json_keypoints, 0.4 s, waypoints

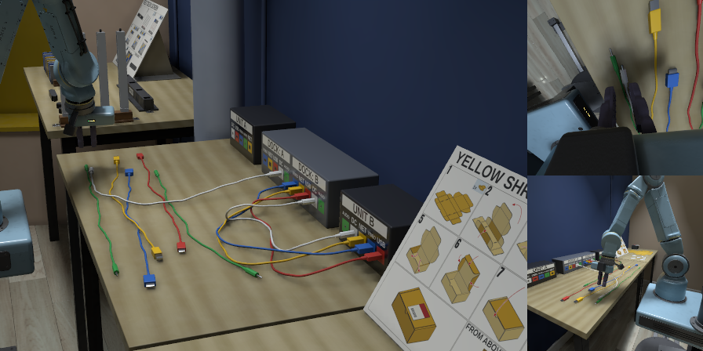R 336 229 80, 5 25 -97, 98 -18 0, 19. Base. Camera 125 -1619 608, 32 89 -32, 94 -34 0
{"arm": {"points": [330.4, 199.1, 196.2, 317.5, 232.8, 80.2, 355.4, 226.0, 80.4]}, "base": [0.0, 0.0, 0.000]}

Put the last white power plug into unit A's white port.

{"arm": {"points": [341.1, 190.5, 135.2, 327.6, 224.0, 19.1, 365.6, 217.7, 19.3]}, "base": [0.0, 0.4, 0.000]}
